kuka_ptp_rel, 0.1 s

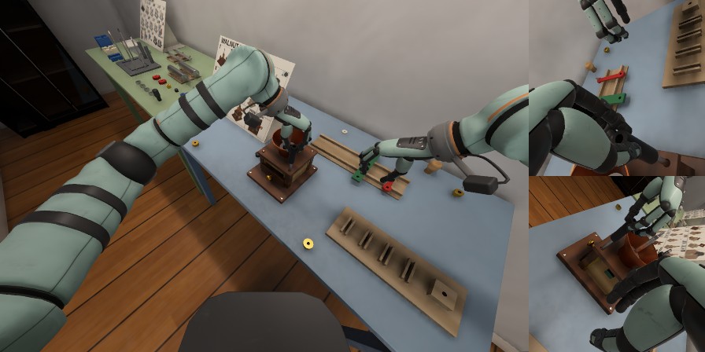R joints 32 84 -3 131 119 -82 26, 405 -247 201, 1 -1 -100, 64 77 0, 29, tips 12 19 104, 18 60 105, 4 60 105. L joints 83 24 -43 83 116 -95 9, 494 -77 195, -6 -3 -100, -1 100 -2, 9, tips 15 -28 105, 18 -49 106, 4 -49 104. Torso joints 201. Base. Head 0 43. Camera 167 -2 513, 60 0 -80, 0 -100 0

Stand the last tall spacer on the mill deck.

R: GRIP(28.5)
L: PTP_REL {A1 -1.03, A2 -0.47, A3 -0.21, A4 -0.68, A5 -0.17, A6 0.25, A7 -1.37}
L: GRIP(0.0)
